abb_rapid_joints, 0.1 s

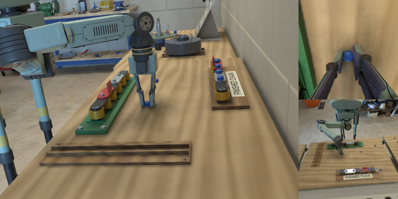R joints 69 108 -81 117 -70 90 -47, 640 -57 21, 0 0 -100, 99 11 0, 19. Torso joints 581. Base. Camera 933 -1031 380, -26 90 -33, 96 25 -9
MoveAbsJ [69.3,108.1,-80.8,116.9,-69.8,89.8,-47.4], vmax, fine, tool0;
g_MoveTo 19.0;
Set_torso [581.1];
Set_base [0.0,0.0,0.0];

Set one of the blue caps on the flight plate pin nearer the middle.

MoveAbsJ [70.6,110.4,-77.3,116.4,-66.2,91.8,-49.1], vmax, fine, tool0;
g_MoveTo 0.0;
